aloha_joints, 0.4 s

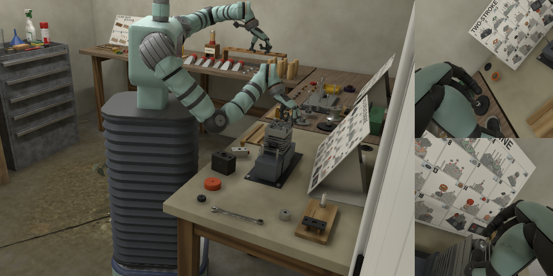R joints 40 8 -25 98 44 -152 131, 515 -147 183, 7 -6 -100, 68 -73 9, 12, tips 14 22 90, 14 56 91, 6 36 62. L joints 65 85 -41 129 106 -82 63, 418 220 365, 0 -1 -100, -91 42 0, 25, tips 14 -14 91, 13 -65 92, 5 -37 62. Torso joints 323. Base. Camera 257 -1465 694, -3 91 -41, 100 5 3
[1.130, 1.478, -0.718, 2.253, 1.848, -1.431, 1.097, 0.31, 0.014, -0.014, 0.091, 0.013, -0.065, 0.092, 0.005, -0.037, 0.062, 0.691, 0.139, -0.438, 1.703, 0.762, -2.653, 2.289, 0.14, 0.014, 0.022, 0.090, 0.014, 0.056, 0.091, 0.006, 0.036, 0.062, 0.323, 0.000, 0.000, 0.000]

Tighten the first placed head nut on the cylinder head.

[1.131, 1.480, -0.718, 2.252, 1.850, -1.432, 1.097, 0.31, 0.014, -0.014, 0.091, 0.013, -0.065, 0.091, 0.005, -0.037, 0.061, 0.713, 0.470, -0.607, 1.877, 0.907, -2.201, 1.883, 0.15, 0.014, 0.022, 0.090, 0.014, 0.056, 0.091, 0.006, 0.036, 0.062, 0.322, 0.000, 0.000, 0.000]
